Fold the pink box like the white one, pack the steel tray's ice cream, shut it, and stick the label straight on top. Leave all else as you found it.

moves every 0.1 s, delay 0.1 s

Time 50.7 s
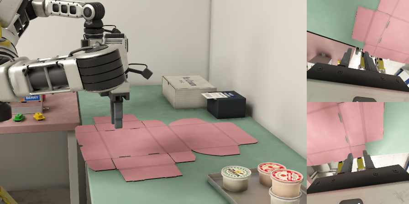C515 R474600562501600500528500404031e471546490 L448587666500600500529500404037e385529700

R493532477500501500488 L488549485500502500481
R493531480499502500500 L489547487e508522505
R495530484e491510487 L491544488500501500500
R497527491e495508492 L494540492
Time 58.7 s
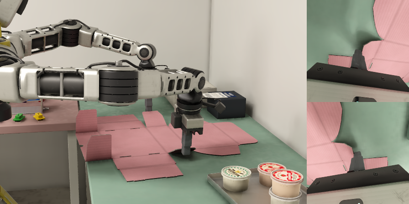C515 R522619570496599517525517405000e479556505 L496619664505598483526483405000e424551687

R493483528511500503500 L507483472489500497500e503497498
R492487529506500502500 L508487471494500498500
R492492530501500500500 L508493470499500500500
R492500531495500498500 L508501469505500501500
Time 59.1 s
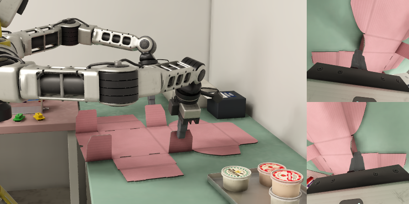C515 R518611581491594532524534409000e480556506 L499611653509594468525466409000e424550686

R493507529490500497500 L507508471510500503500
R493515525486500496500 L506515475514500504500
R495520521485500496500 L506520480516500504500
R497522515485500496500 L504522486516500504500e520498467
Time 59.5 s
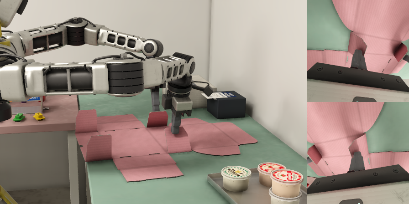C515 R515614594495598520525520405000e483554520 L502614640505598480526479406000e433548676

R498522509485500496500 L502522491514500504500
R499519504491500497500 L501519495509500502500
R499513501497500499500 L500513499
R502491494 L499491506
